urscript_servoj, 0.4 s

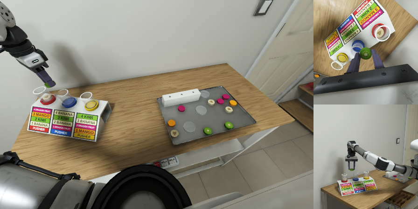R joints -69 107 78 72 77 106 41, 743 298 192, 0 0 -100, 74 67 0, 34. Torso joints 567. Base. Head -15 49. Camera 245 -20 506, 63 -17 -75, -26 -97 0
servoj([-1.1983, 1.8593, 1.3574, 1.2608, 1.3486, 1.8504, 0.7104])
rq_move(175)
set_torso([0.567])
set_base([0.000, 0.000, 0.0000])
set_head([-0.2653, 0.8528])

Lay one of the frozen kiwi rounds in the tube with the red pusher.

servoj([-1.1202, 1.8402, 1.4202, 0.9871, 1.4257, 1.8341, 0.9298])
rq_move(182)
